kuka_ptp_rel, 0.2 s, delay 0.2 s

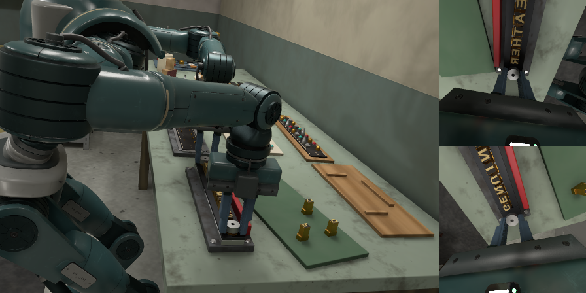R joints 74 113 -80 137 -89 82 -49, 229 -419 846, -1 0 -100, 95 -30 -1, 23. L joints 90 -12 -91 95 -90 89 0, 279 -148 846, -1 0 -100, -95 30 1, 23. Torso joints 287. Base. Camera -49 -905 1201, 40 84 -36, 92 -37 14

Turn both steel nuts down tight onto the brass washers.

R: PTP_REL {A1 -0.98, A2 -0.02, A3 0.70, A4 -0.05, A5 0.06, A6 -0.28, A7 0.78}
R: GRIP(38.4)
L: PTP_REL {A1 0.07, A2 -0.17, A3 -0.06, A4 -0.25, A5 0.08, A6 -0.09, A7 -0.89}
L: GRIP(37.5)
